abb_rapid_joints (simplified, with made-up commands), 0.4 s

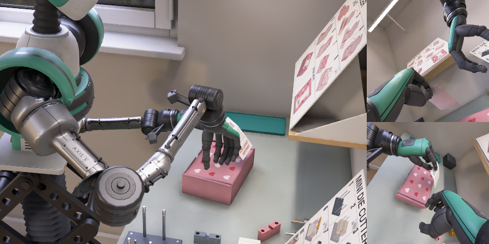R joints 59 39 -57 113 64 -83 4, 441 -65 958, -8 -19 -98, 54 82 -20, 41, tips 15 19 124, 21 75 126, 4 75 125, -12 76 121, -28 77 109. L joints -20 -2 -11 122 -29 7 23, 478 98 970, 91 -17 -38, -37 8 -92, 0, tips 15 -43 123, 18 -53 125, 6 -45 63, -10 -43 56, -22 -41 51. Torso joints 287. Base. Camera 369 -1211 1704, 0 88 -48, 100 2 2
T_ROB_R: MoveAbsJ [59.4,39.2,-56.5,112.6,64.1,-82.9,4.0], v10, fine, tool0;
T_ROB_R: g_MoveTo 41.1;
T_ROB_R: Set_thumb [15.2,18.5,124.0];
T_ROB_R: Set_index [21.1,74.7,125.5];
T_ROB_R: Set_middle [4.4,74.7,125.3];
T_ROB_R: Set_ring [-12.4,75.7,121.4];
T_ROB_R: Set_little [-27.9,77.4,108.9];
T_ROB_L: MoveAbsJ [-19.6,-2.1,-11.0,122.0,-29.5,6.6,23.2], v10, fine, tool0;
T_ROB_L: g_MoveTo 0.0;
T_ROB_L: Set_thumb [15.4,-43.4,123.0];
T_ROB_L: Set_index [18.1,-53.1,125.2];
T_ROB_L: Set_middle [6.2,-44.6,63.0];
T_ROB_L: Set_ring [-10.1,-43.1,55.8];
T_ROB_L: Set_little [-22.0,-41.4,51.0];
Set_torso [286.7];
Set_base [0.0,0.0,0.0];

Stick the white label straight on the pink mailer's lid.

T_ROB_R: g_MoveTo 41.8;
T_ROB_R: Set_thumb [15.3,18.4,124.0];
T_ROB_R: Set_middle [4.4,74.6,125.3];
T_ROB_R: Set_ring [-12.5,75.6,121.3];
T_ROB_R: Set_little [-27.9,77.5,108.9];
T_ROB_L: MoveAbsJ [-22.9,-2.1,-16.5,126.1,-23.1,1.1,13.4], v100, fine, tool0;
T_ROB_L: Set_thumb [18.1,-54.6,118.9];
T_ROB_L: Set_index [19.1,-38.1,118.5];
T_ROB_L: Set_middle [6.2,-44.6,62.9];
T_ROB_L: Set_ring [-10.2,-43.3,55.7];
T_ROB_L: Set_little [-21.3,-40.5,51.8];
Set_base [-0.1,0.0,0.0];
